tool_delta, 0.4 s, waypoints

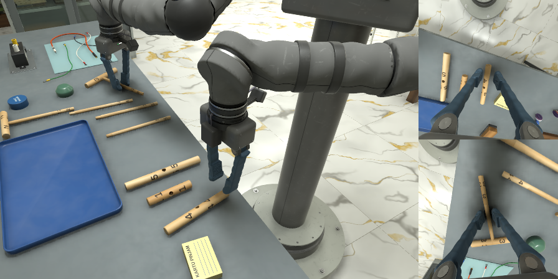R -274 512 887, -1 100 1, -52 0 -85, 19. L 35 467 435, 0 100 0, 63 0 -78, 27. Camera 526, 1 64 77, 100 -1 0

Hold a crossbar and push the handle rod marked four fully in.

R502509468500500500500 L500500500
